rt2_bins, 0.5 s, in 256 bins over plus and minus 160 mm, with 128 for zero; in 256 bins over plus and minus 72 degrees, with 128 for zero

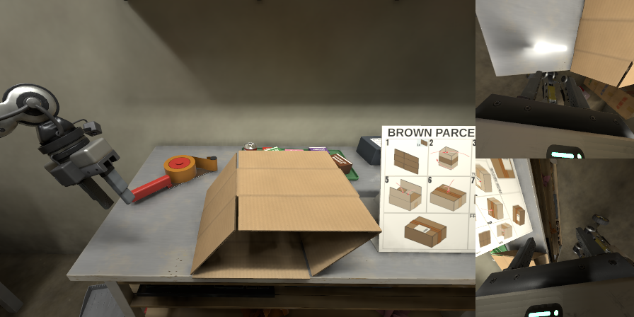R 387 -352 1092, 23 13 -96, -84 -48 -26, 80. L 324 390 984, 13 -36 -92, 23 -90 38, 49. Base. Head 23 32. Camera 122 36 1285, 78 33 -53, 39 -92 0

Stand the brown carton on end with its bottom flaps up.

0 128 128 128 128 128 128 70 148 36 163 167 122 73 139 128 128 128 128 128
